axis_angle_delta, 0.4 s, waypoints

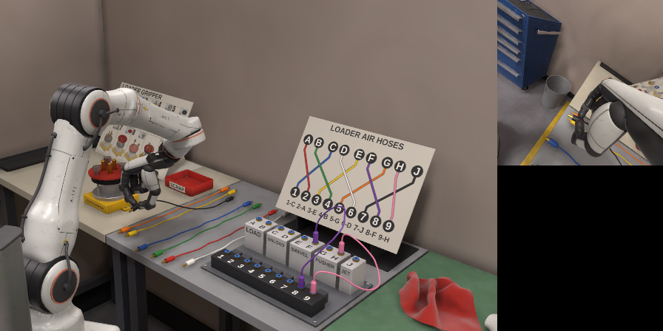R 584 14 113, -8 10 -99, 39 92 6, 0, tips 24 52 155, 26 79 157, 9 63 89, -14 60 79, -31 59 72. Base. Camera -938 -658 890, 91 21 -36, 23 -97 2

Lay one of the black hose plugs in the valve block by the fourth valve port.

position: 0.0 -1.0 8.6; rotation: -0.25 -0.79 -0.57 21.8; thumb: 0.4 2.5 -1.5; index: 0.6 -2.5 -1.7; middle: 0.0 0.0 0.0; ring: 0.0 0.1 0.0; little: 0.1 0.0 0.0
base: 0.0 0.0 0.0
